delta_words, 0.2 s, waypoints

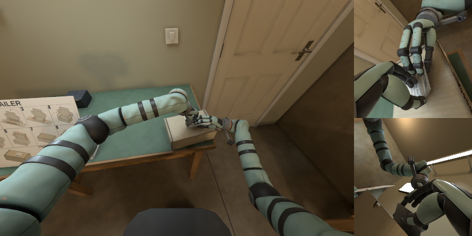R 103 446 360, -90 42 14, -42 -91 -2, 23, tips 11 20 105, 18 55 105, 4 55 105. L 70 467 386, -6 100 -5, -74 -8 -66, 29, tips 13 -18 105, 17 -59 105, 3 -60 105. Base. Head 0 40. Camera 557, 0 74 67, 100 0 0

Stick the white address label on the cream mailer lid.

R right 2 up 1 near 9 tipleft 1 close 15t502506499i500501500m500500500 L left 2 down 7 near 1 tipleft 1 open 2t500500500i501498501m500498501 B500500500 E496500
